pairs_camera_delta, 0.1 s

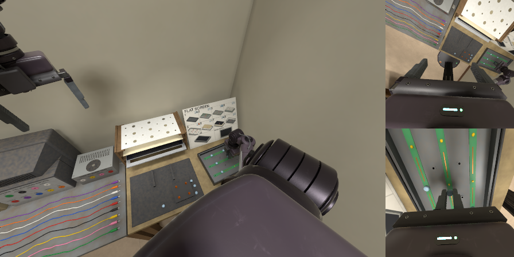R 242 183 868, 0 68 73, 35 68 -64, 15. L -330 -37 309, 0 68 73, 73 -50 46, 110. Base. Head -43 47. Camera 806, 0 -68 -73

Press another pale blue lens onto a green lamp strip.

R: position x=+4 y=+3 z=+4 rotation rx=+0.3 ry=+0.1 rz=-0.1 grip=-15 | L: position x=+0 y=+0 z=+0 rotation rx=+0.0 ry=+0.1 rz=-0.1 | base forward=+0 left=+0 turn_left=+0.0 | head pan=+0.1 tilt=+0.0
